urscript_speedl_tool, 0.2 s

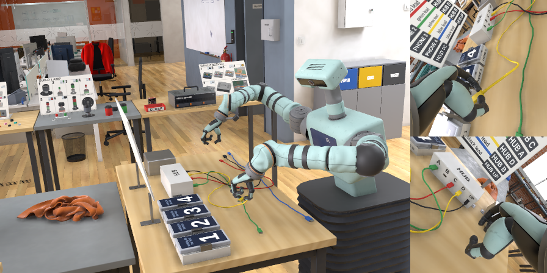R -2 565 1809, 0 100 0, -96 0 -28, 15, tips 14 20 91, 14 59 92, 5 37 62. L 90 604 1296, 0 100 0, 88 0 -47, 2, tips 14 -28 90, 16 -49 92, 5 -38 53. Base. Camera 696, -2 28 96, 100 5 0

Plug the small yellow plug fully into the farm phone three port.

speedl(in_tool([0.000, 0.000, 0.000, 0.00, 0.00, 0.00]), a=5) # right
rq_move(208) # right
set_thumb([0.000, 0.000, 0.000]) # right
set_index([0.000, 0.000, 0.000]) # right
set_middle([0.000, 0.000, 0.000]) # right
speedl(in_tool([0.052, -0.047, 0.006, -0.01, -0.01, 0.74]), a=5) # left
rq_move(255) # left
set_thumb([0.000, 0.000, 0.000]) # left
set_index([0.000, 0.000, 0.000]) # left
set_middle([0.000, 0.000, 0.000]) # left
set_base([0.000, 0.000, 0.00])
